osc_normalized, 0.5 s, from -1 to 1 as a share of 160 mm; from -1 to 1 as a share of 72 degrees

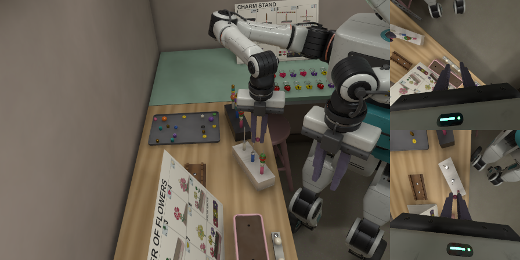R 389 -234 186, -1 -1 -100, -49 87 -1, 14. L 520 20 298, 0 0 -100, 0 100 0, 30. Base. Camera 1020 138 864, -53 -54 -66, -66 75 -9

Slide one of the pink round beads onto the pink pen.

[0.007, 0.109, 0.012, 0.003, -0.004, 0.000, 1.00, 0.000, 0.000, 0.000, 0.000, 0.000, 0.000, 0.53, 0.000, 0.000, 0.000]
